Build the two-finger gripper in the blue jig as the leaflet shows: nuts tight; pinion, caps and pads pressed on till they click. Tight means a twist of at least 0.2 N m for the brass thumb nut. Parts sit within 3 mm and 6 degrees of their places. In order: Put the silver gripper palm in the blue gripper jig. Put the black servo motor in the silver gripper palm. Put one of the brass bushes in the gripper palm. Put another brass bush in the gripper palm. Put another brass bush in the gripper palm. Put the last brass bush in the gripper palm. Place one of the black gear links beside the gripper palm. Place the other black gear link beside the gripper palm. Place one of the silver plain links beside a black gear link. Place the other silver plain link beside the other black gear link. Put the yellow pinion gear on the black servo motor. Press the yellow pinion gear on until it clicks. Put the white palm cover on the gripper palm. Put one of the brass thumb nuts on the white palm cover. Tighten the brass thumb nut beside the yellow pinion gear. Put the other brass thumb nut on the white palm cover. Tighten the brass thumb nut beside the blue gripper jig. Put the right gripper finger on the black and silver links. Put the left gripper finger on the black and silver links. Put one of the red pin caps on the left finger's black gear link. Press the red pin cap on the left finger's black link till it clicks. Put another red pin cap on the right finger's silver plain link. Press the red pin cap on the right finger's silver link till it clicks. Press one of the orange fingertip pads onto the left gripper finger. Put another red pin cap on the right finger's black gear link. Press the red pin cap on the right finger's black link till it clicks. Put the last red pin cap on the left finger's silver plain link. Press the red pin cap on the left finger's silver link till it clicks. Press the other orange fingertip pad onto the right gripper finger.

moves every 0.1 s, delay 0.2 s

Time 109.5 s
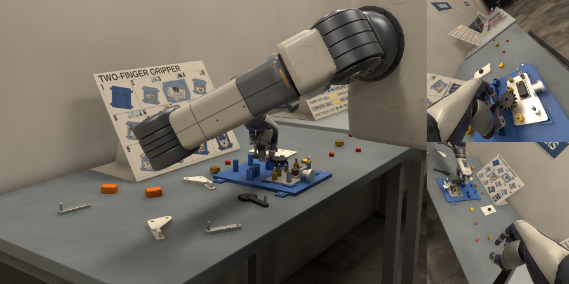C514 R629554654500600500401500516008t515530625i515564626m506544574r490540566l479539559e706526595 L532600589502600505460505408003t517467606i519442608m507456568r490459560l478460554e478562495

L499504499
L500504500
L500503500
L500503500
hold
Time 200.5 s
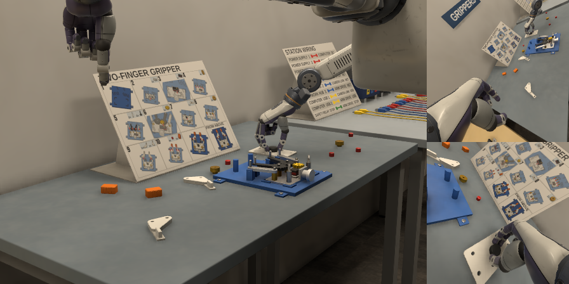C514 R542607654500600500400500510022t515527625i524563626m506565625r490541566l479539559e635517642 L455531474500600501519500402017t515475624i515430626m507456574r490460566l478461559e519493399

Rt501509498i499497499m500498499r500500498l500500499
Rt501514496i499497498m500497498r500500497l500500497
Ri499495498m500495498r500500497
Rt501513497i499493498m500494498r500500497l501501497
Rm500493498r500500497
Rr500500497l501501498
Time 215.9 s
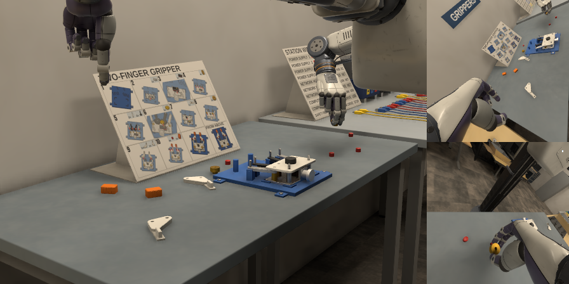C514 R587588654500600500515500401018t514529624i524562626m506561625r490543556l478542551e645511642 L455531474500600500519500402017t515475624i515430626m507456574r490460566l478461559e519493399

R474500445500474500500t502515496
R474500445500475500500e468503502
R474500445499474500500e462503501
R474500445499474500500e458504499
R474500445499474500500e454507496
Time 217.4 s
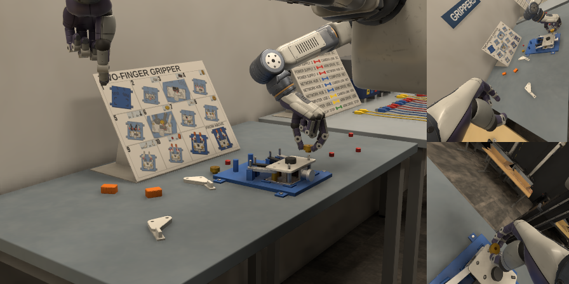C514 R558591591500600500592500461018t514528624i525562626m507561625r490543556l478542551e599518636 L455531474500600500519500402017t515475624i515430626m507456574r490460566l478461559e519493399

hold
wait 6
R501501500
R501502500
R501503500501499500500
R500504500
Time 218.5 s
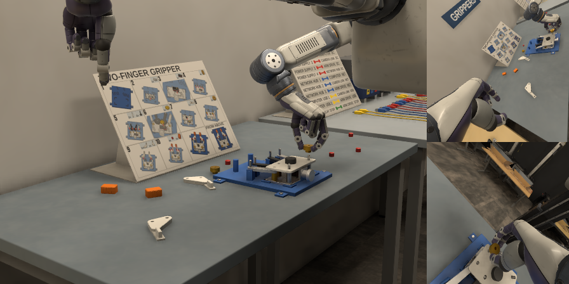C514 R558591591500600499592500461018t514528624i524562626m506561625r490543556l478542551e599518636 L455531474500600501519500402017t515475624i515430626m507456574r490460566l478461559e519493399

R500504500
R500504500
R500504500
R500505500
R500504500
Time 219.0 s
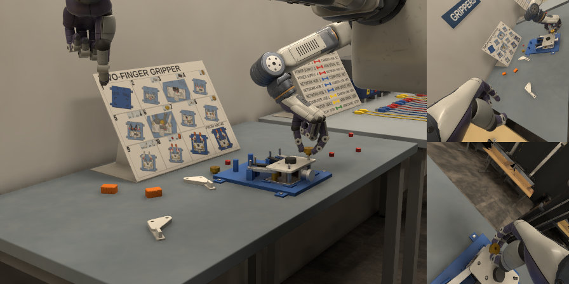C514 R558592592500600500592500461018t514528624i524562626m506561625r490543556l478542551e599519635 L455531474500600501519500402017t515475624i515430626m507456574r490460566l478461559e519493399

R500504500
R500503500
hold
R500501500t503512497i498491497
hold
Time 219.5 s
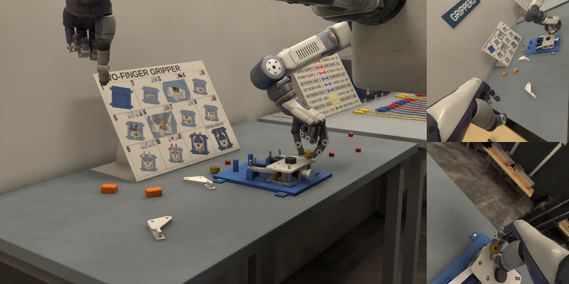C514 R558595591500600500592500461018t514528624i524562626m506561625r490543556l478542551e599520635 L455531474500600501519500402017t515475624i515430626m507456574r490460566l478461559e519493399

hold
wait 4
R500500500500510500500
R500501500500520500500t503511497m500498499
R500501500500533500500e525503508
R500501500500542500500i498492498
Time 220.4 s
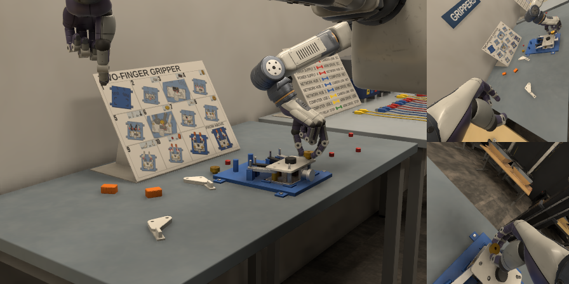C514 R558595591500600500589500455019t514528624i524562626m506561625r490543556l478542551e599520635 L455531474501600501519500402017t515475624i515430626m507456574r490460566l478461559e519493399

R500501500500551501500e542501511
R500501500499555501500t503512497i498491497
R500501500499557501500t503513497m500497499
R500501500499558500500i498490497e553499505
R500501500500558500500
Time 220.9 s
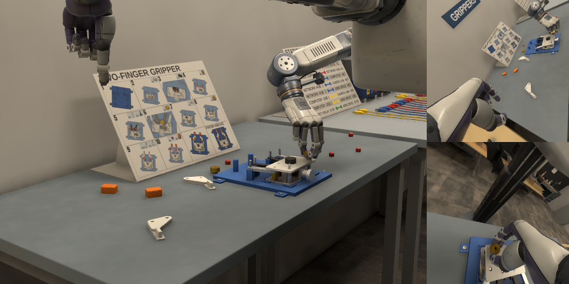C514 R558595591500600500532500405019t515528624i524562626m506561625r490543556l478542551e615522639 L455531474500600501519501402017t515475624i515430626m507456574r490460566l478461559e519493399

R500501500500557500500
R501501500500553501500
R501501500500548501500
R501501499500545501500e533510491
R500501499500544501500e534525485
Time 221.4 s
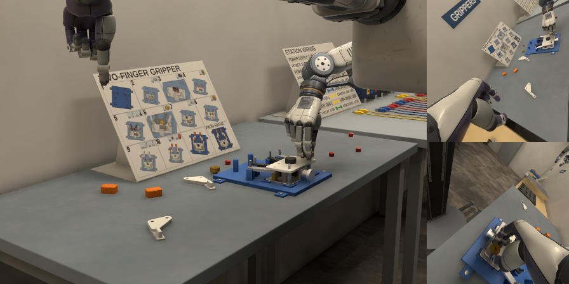C514 R558595592501600500444501417018t515528624i523562626m506561625r490543556l478542551e639520640 L455530474500600501519501402017t515475624i515430626m507456574r490460566l478461559e520493399

R501501499500544500500e534537479
R501501500501545500500
R501501500501547500500
R500501500501550500500
R500501500501554500500
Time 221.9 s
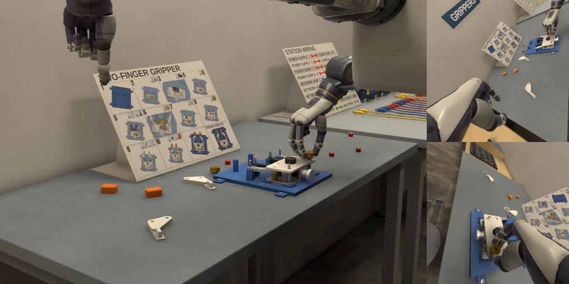C514 R558595592501600499403501477019t514528624i523562626m506562625r490543556l478542551e654531634 L455530474500600501519500402017t515475624i515430626m507456574r490460566l478461559e519493399

R500501500501557500500
R500501500501558500500
R500501500501559500500
R500501500502559500500
R500501500502552499500
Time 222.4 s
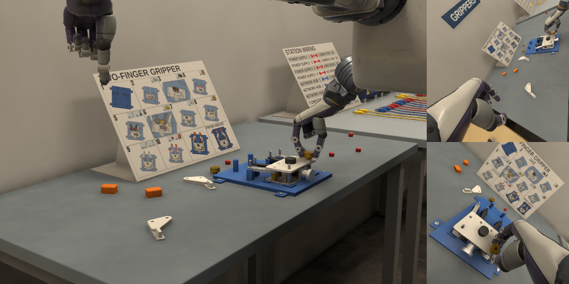C514 R558595592500600499422501562019t514528624i523562626m506561625r490543556l478542551e651551622 L456530474500600501519500402017t515475624i515430626m507456574r490460566l478461559e519493399

R498500498501536499500e471535460
R497500498501523499500e489539437
R499500499500517499500e498541420
R501501499500517499500i499492498e497535417
R501501500501516499500e492522431
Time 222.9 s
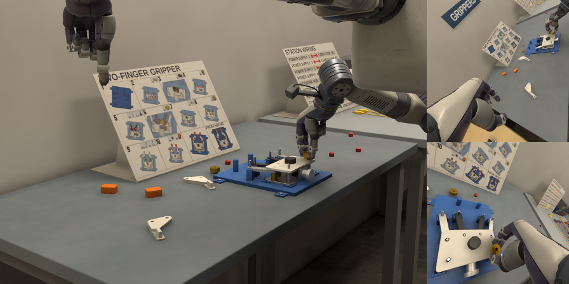C514 R557595592499600500476500597018t514528624i523561626m506562625r490543556l478542551e637572601 L455530474500600500519500402017t515475624i515430626m507456574r490460566l478461559e519493399

R501501500501517499500e487515438
R501501500501520499500e481510438
R501501499500520499500e479506444
R501501499500513499500
hold
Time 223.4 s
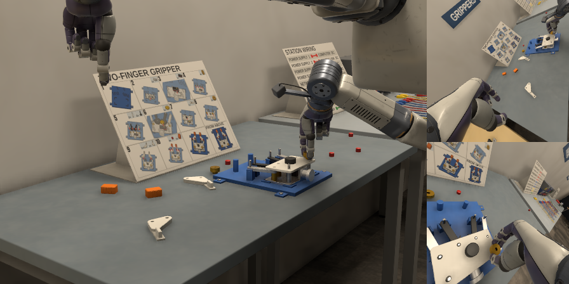C514 R558595592499600500502500600018t514528625i524561626m506562625r490543556l478542551e633583567 L455531474500600501519500402017t515475624i515430626m507456574r490460566l478461559e519493399

hold
hold
hold
hold
hold
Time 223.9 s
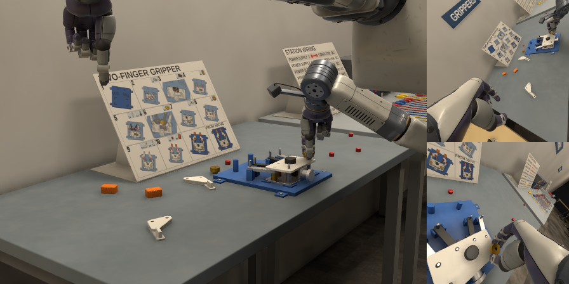C514 R558595592500600500514500599018t515528625i524561626m506562625r490543556l478542551e629583559 L455531474500600501519500402017t515475624i515430626m507456574r490460566l478461559e519493399

Rt501507498i499495498m500498499
Rt500501500i500499500m500499500
Rt500498500i500502500m500502500
Rt500496500i500504500m500504500
Rt500494500i500510500m500507500r500499502l500499501
Rt500497500i500508499r500499504l500498504
Rt500501500i500503499l501498506
Rr500499506l500500504
Rl500500503
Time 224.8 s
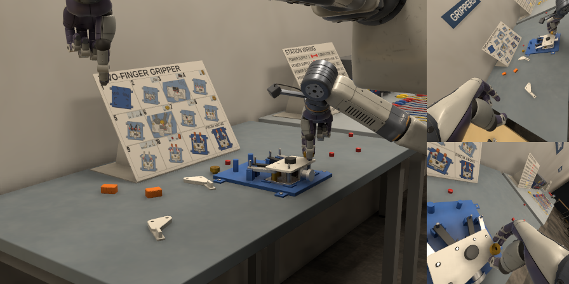C514 R558596592500600500513500599032t515522625i524570626m506569625r490542558l478541552e629583559 L455531474500600501519500402017t515475624i515430626m507456574r490460566l478461559e519493399

Ri500499500r500499505
R500499500500496500500r500500502
R499498500500487500500r500500502l501500501
R499498499500474500500
R500498500500461500500
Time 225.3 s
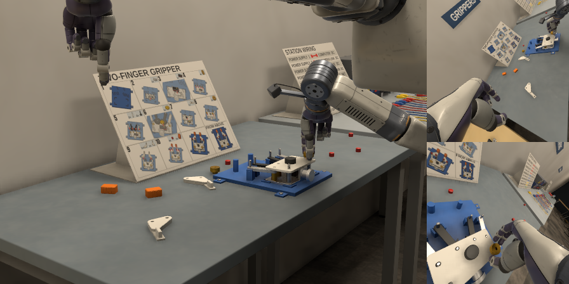C514 R558595592500600500512500599030t515524625i524569625m506569625r490540565l478540558e629583559 L455531474500600501519500402017t515475624i515430626m507456574r490460566l478461559e519493399

R501498500500451500500l500499501
R501499501500444500500e551484552
R501499500500440501500
R500499500499439501500
R500499500499439501500e538457572
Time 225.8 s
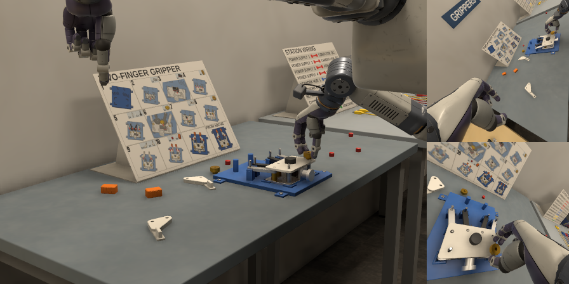C514 R558595592501600500449500586030t515524625i524569625m506569625r490540566l478539559e646580574 L455531474501600501519501402017t515475624i515430626m507456574r490460566l478461559e519493399

R500500501499439500500
R501500501499440500500
R500500501499440500500
R500499501498440501500e488464546
R500499501498439501500
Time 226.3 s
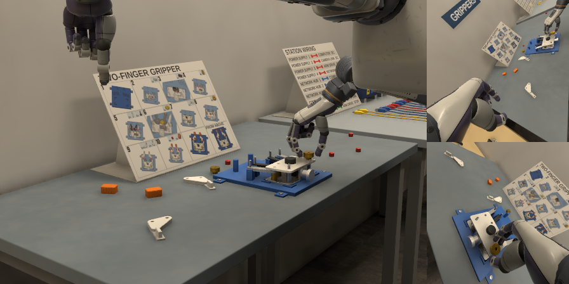C514 R558595591501600501401501512030t515524625i524569625m506569625r490540566l478539559e661561607 L455530474500600501519500402017t515475624i515430626m507456574r490460566l478461559e519493399

R499499501498439501500
R499499501499439500500
R499499500499438500500
R499499500499437500500
R499500500499438499500
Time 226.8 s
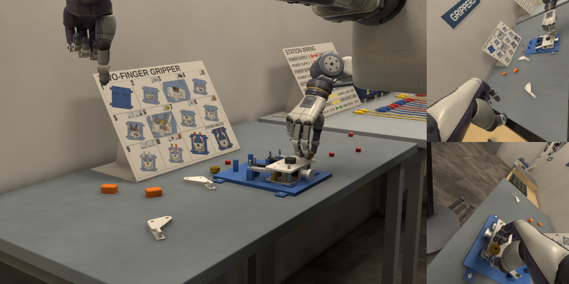C514 R558595592500600501444501417030t515524625i524569625m506569625r490540566l478539559e649550623 L455530474500600500519500402017t515475624i515430626m507456574r490460566l478461559e519493399

R499500500500439499500
R499500499500439499500e443486508
R499499499500438499500e443468515
R499499500500438499500e441452519
R500499501501439499500e442445515
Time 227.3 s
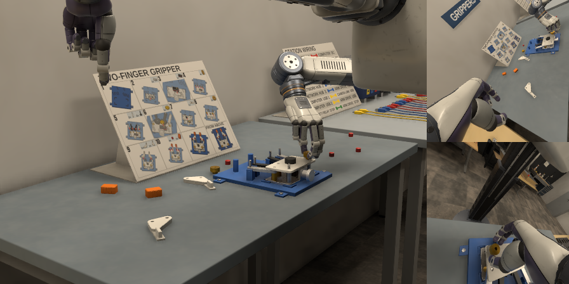C514 R558595591499600500541500409030t515524625i524569625m506569625r490540566l478539559e623549627 L455531474500600500519500402017t515475624i515430626m507456574r490460566l478461559e519493399

R500499501501439500500e444441509
R500499501500439500500e445440501
R500499501500439499500e450447494
R500500501500439499500e457456489
R500500500500441499500
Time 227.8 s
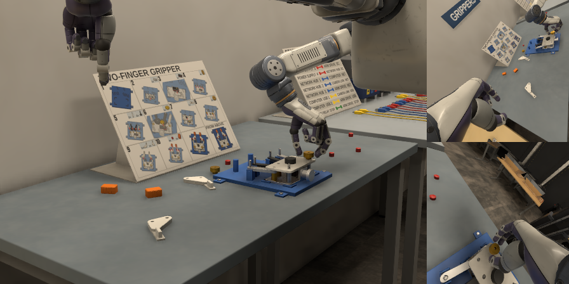C514 R558594591499600500599501488030t515524625i524569625m506569625r490540566l478539559e596523633 L455531474500600500519500402017t515475624i515430626m507456574r490460566l478461559e519493399

R501501500500444499500
R501502499500452500500e486485493
R500502498500462500500e472460484
R499501499500474500500e463441475
R499500501e471455477
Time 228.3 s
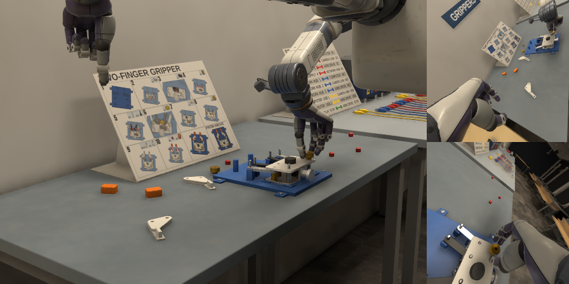C514 R558595592500600500568500574030t515524625i524569625m506569625r490540566l478539559e583509629 L455531474500600500519500402017t515475624i515430626m507456574r490460566l478461559e519493399

hold
R501500501500500500500
hold
R501500501
Rt500506500i500495500m500495500
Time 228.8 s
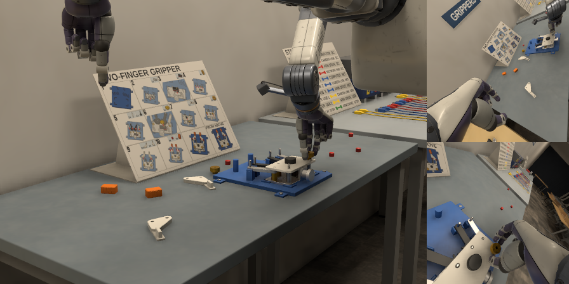C514 R558595591500600500549500587030t515524625i524569625m506569625r490540566l478539559e573493622 L455531473501600501519500402017t515475624i515430626m507456574r490460566l478461559e519493399

hold
R499501499t500506500i500495500m500495500
Rt500500499i500495500m500495500
Rt500503499i500499500m500499500
Rt501508498i499498499m500498499r500500499
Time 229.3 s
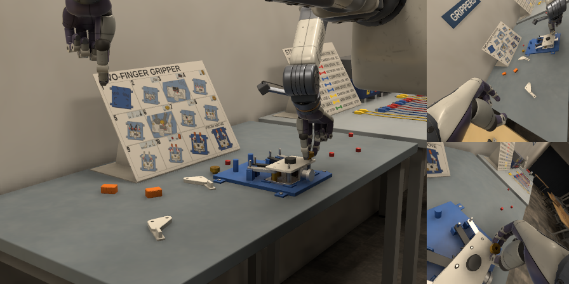C514 R558595592500600500549500587022t515528625i524565626m506565625r490540566l478539559e573493622 L455531474501600501519500402017t515475624i515430626m507456574r490460566l478461559e519493399

Rt501513497i499497499m500497498r500500497l501500497
Rt502514497i499495499m500495498
R500500500500501500500r500500497
R501500500500509500500t501512497i499494498r500500497l501501498e508512508
R500501500500519500500m500494498r500500497l501501498e516527514
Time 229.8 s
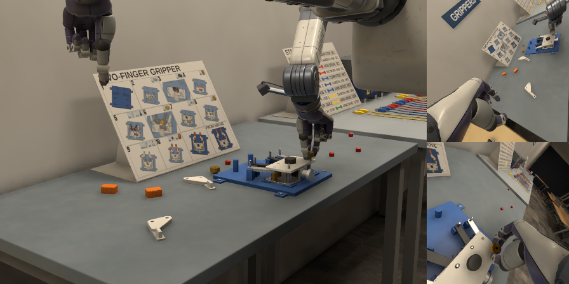C514 R558595591500600500549500587019t515530624i524564626m506565625r490540564l479539557e572494622 L455531474500600501519500402017t515475624i515430626m507456574r490460566l478461559e519493399

R500501501500534500500r500500497l500501498e523536518
R500501501500545500500
R501500501500554500500t503511497r500501497l500500498
R501501500500559500500e522515513
R501501500500562500500t503512497r500501498l500501498
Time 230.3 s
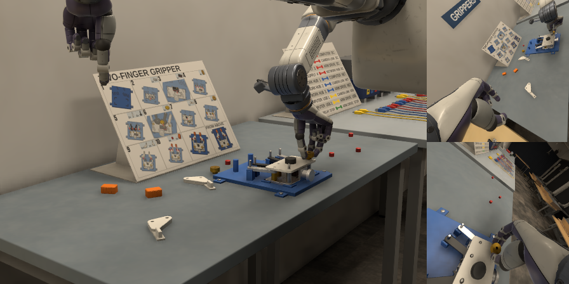C514 R558595592500600500578500562019t514530624i524563625m506564625r490540560l479540554e579504627 L455530474500600501519500402017t515475624i515430626m507456574r490460566l478461559e519493399

R500500500500563500500e532510517
R500500500500562500500r499501499
R500500500500562501500e541506518
R500501500500562501500
R500501500500562501500r500501499e552502517
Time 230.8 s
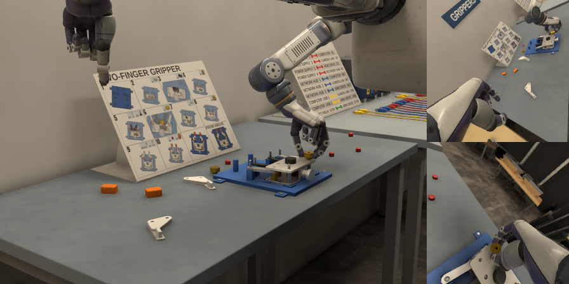C514 R558595592501600500597500476019t514530624i524563625m506564625r490541557l478541552e592511634 L455531474500600501519500402017t515475624i515430626m507456574r490460566l478461559e520493399

R500501499499562501500
R500500499500562501500e556500511
R500500500500562501500
R500500500500561501500e551491505
R500501500499553501500
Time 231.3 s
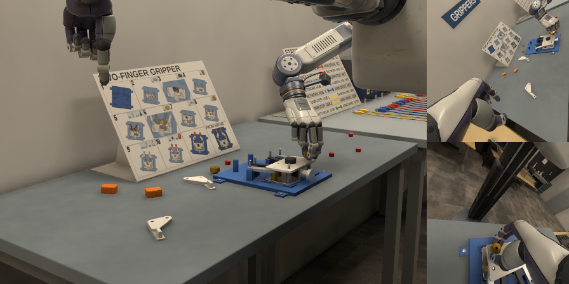C514 R558596592500600500529500404019t515530625i524563625m506564625r490542556l478541551e617512642 L455530474500600501519501402017t515475624i515430626m507456574r490460566l478461559e519493399

R500501500499544500500
R499501500500538500500
R499501500500535500500
R500500499500534501500e520505497
R500500499500533500500
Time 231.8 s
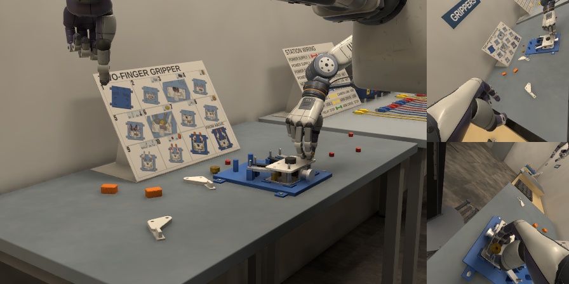C514 R558596592501600500444501417019t515530625i524563625m506564625r490543556l478541551e635508643 L456530474500600501519501402017t515475624i515430626m507456574r490460566l478461559e520493399

R500501499500533500500
R499501499500537500500
R500501500500542500500
R499501500501548500500
R499501500501554500500e496544486
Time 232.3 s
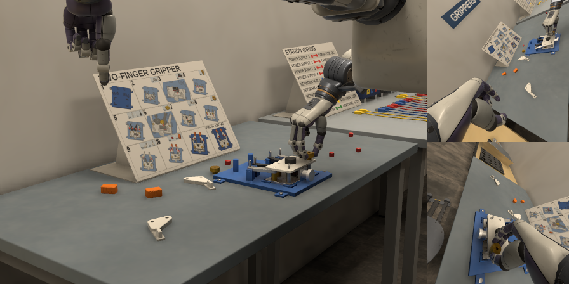C514 R558596592501600500406501465019t514530625i524563625m506564625r490543556l478541551e645516640 L455530474500600501519500402017t515475624i515430626m507456574r490460566l478461559e520492399

R499501500501559500500
R499501501501562500500t504512497i499496499e467551482
R499501501501563500500
R499501501501564500500e451553471
R499501499500560499500e449546470
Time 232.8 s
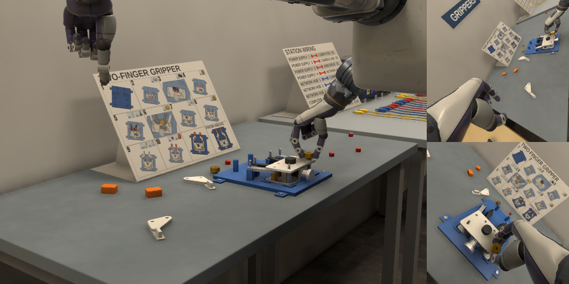C514 R558596592500600499414501551019t514530625i524563625m506564625r490543556l478541551e643537633 L456530474500600501519500402017t515475624i515430626m507456574r490460566l478461559e519493399

R498500497500544499500e443507494
R499501499501527498500e445474514
R500500501501515498500e454462520
R501500501501512498500m500492497e465470512
R501500501500512498500e472477507
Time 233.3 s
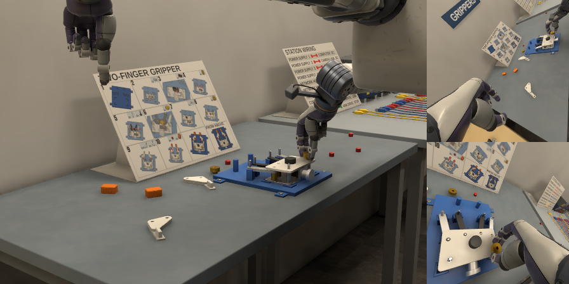C514 R558596591498600499478500598018t514531624i524564625m506565626r490543556l478541551e620547628 L455530474500600500519500402017t515475624i515430626m507456574r490460566l478461559e519493399

R501501501500512498500e474480504
R500501501500512498500e477484502
R500500501500512499500e480486500
R500500501500512499500e483488500
R501500501500515500500e482487499
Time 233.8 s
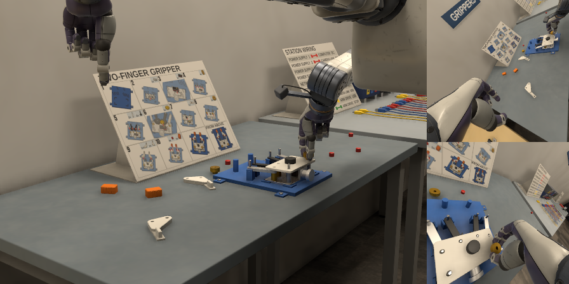C514 R558596592499600500498500600018t516530625i524564625m506564625r490543556l478541551e606536632 L455531474500600500519500402017t515475624i515430626m507456574r490460566l478461559e519493399

R500500500500520500500e480487498
R500500500500517499500t500511497m499495498e485490498
R500500500500509499500
hold
hold
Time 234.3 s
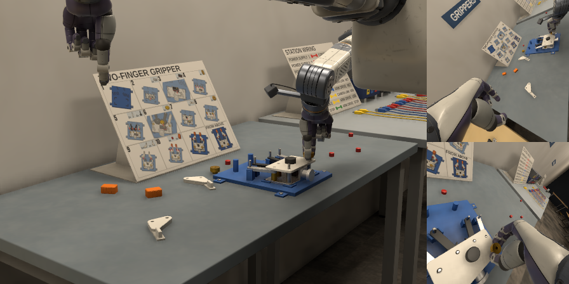C514 R558596592500600500525500597018t516530625i524564625m506564625r490543556l478541551e598530631 L455530474500600501519500402017t515475624i515430626m507456574r490460566l478461559e519493399

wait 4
Rt500506499i500497500m500497499
Rt500501500i500499500m500499500
Rt500498500i500502500m500502500
Rt500496500i500504500m500504500
Rt500496500i500505500m500505500
Rt500496500i500503500m500503500r500500501
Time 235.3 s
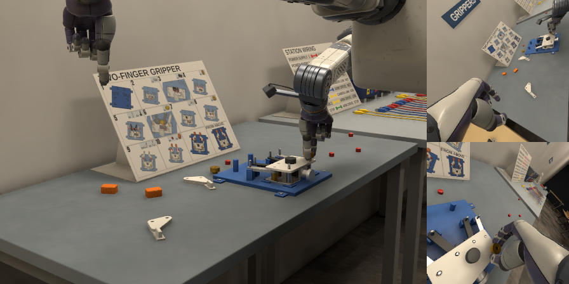C514 R558596592500600500526500597022t515528625i524565625m506565625r490543556l478541551e597530631 L455531474500600501519500402017t515475624i515430626m507456574r490460566l478461559e519492399

Rr500499504l500499504
Rl500499503
Rm501500500r500498506l501498505
Rr500499505l501499504
R500499500500496500500r500499505l501499504
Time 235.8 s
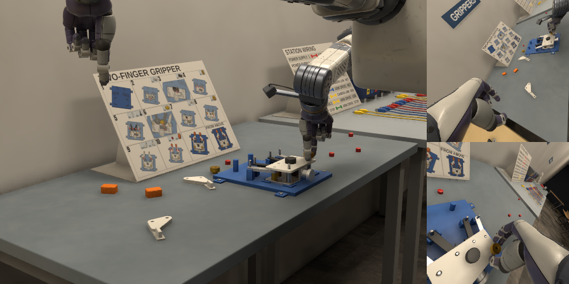C514 R558596592500600500526500597030t515524625i524569626m506569625r490542560l478540554e597530631 L455531474500600501519500402017t515475624i515430626m507456574r490460566l478461559e519492399

R500499500500487500500r500500502l500500502
R500498501500475500500r500500501
R500498501500462500500l500500501e506473513
R500497500500452500500
R500498500500444500500e519459518
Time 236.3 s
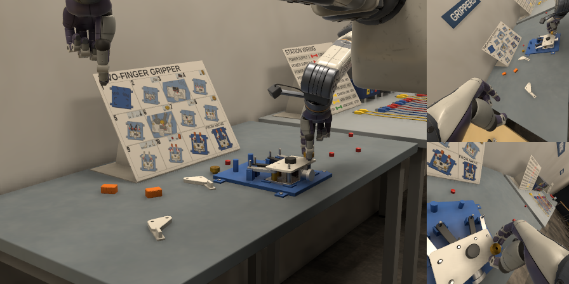C514 R558595592500600500505500600030t515524625i524569626m507569625r490540565l479539559e598527632 L455531474501600501519500402017t515475624i515430626m507456574r490460566l478461559e519492399

R501499500499441500500t500501500e542469520
R501500500499440500500e566485519
R502500499499440500500e583498514
R501499500499440501500e580494508
R500500501499440501500e560482504
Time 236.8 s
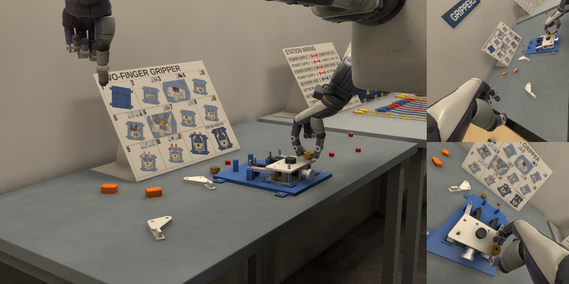C514 R558595592501600500429501570030t515524625i524569626m507569625r490540566l479539560e612513641 L455531474501600501519501402017t515475624i515430626m507456574r490460566l478461559e519493399

R499500501499439501500
R498499501499447501500
R498499502499465501500
R499499501499481501500
R500500501499488500500
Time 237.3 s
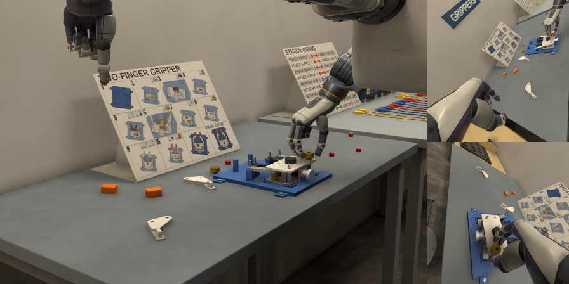C514 R558595591501600501404501473029t515525625i524569626m507569625r490540566l479539560e634502644 L455530474500600501519500402017t515475624i515430626m507456574r490460566l478461559e520492399

R500500500499488500500
R499500501500488500500e484483499
R499500500500489500500
R500500500500489499500e485486498
R500500500500488499500e486489498
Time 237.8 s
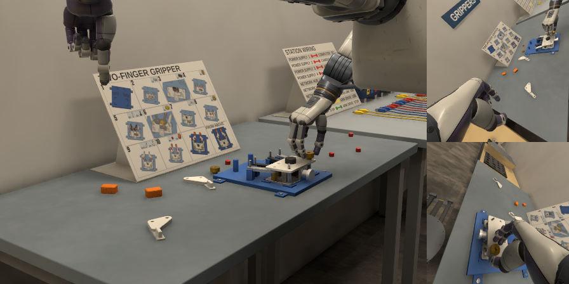C514 R558595592500600500412500452029t515525625i524569626m507569625r490540566l479539560e626493644 L455531474500600500519500402017t515475624i515430626m507456574r490460566l478461559e519493399

R501500500500488500500e492493499
R500500501500488500500e494496499
R500500501500489500500e495497499
R499500500500489500500e498501500
R500500500500489500500
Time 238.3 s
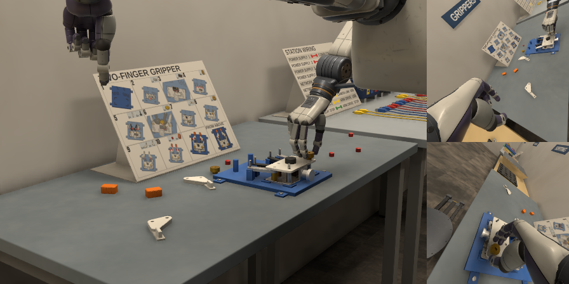C514 R558595592500600500423500436029t515525625i524569626m507569625r490540566l479539560e621488643 L455531474500600500519500402017t515475624i515430626m507456574r490460566l478461559e519493399

R500500499500489500500e512515503
R501500499500489500500
R500500500500489500500
R500501500499489500500e514521502
R499500500499489500500
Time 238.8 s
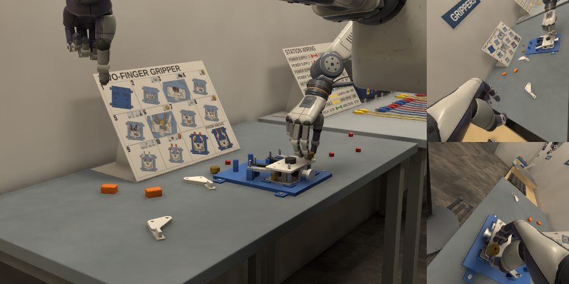C514 R558595592500600501434501425029t515525625i524569626m507569625r490540566l479539560e624492643 L455530474500600501519500402017t515475624i515430626m507456574r490460566l478461559e519493399

R500500500500489500500e507517500
R500500500500489500500
R500500500500487500500e502517499
R500500500500472500500
R500500500500454500500
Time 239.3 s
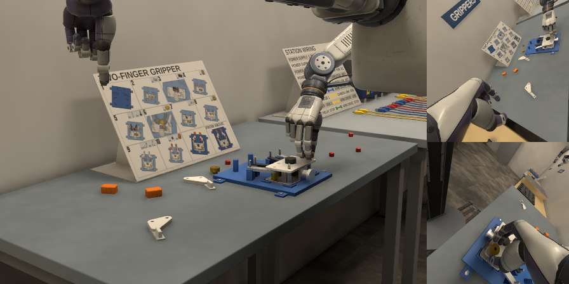C514 R558595592500600500451500413029t515525625i524569626m507569625r490540566l479539560e628501644 L455531474500600501519500402017t515475624i515430626m507456574r490460566l478461559e519493399

R500501500500442500500e457513495
R499500499500440500500
R499500500500439500500e444501489
R499499499500439499500
R500500500501439499500e445495483
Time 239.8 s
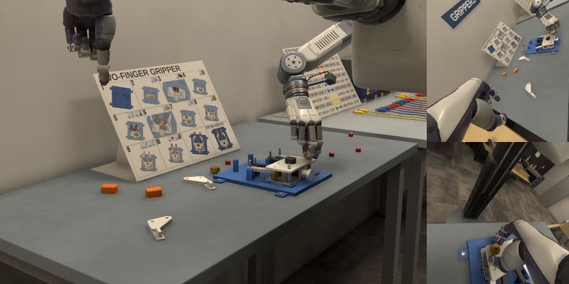C514 R558595592499600500519500402029t515525625i524569626m507569625r490540566l479539560e615508642 L455530474500600500519500402017t515475624i515430626m507456574r490460566l478461559e519492399

R500500500501439500500
R500500501501439500500e456492481
R500500500501439500500
R499500500501439500500e463487480
R500500500501439500500
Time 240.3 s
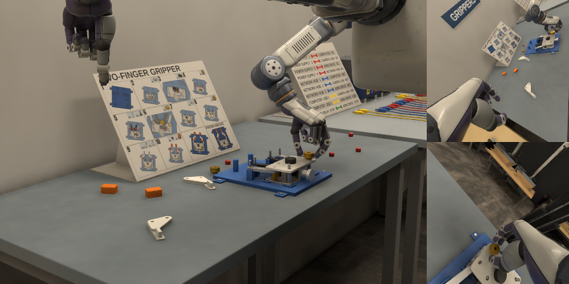C514 R558595592500600499596500473029t515525625i524569626m507569625r490540566l479539560e592507635 L455531474500600500519500402017t515475624i515430626m507456574r490460566l478461559e519493399

R500500501501443500500
R500501500501447500500e488499492
R500502500501458500500
R500503500501470500500
R500502501501483500500
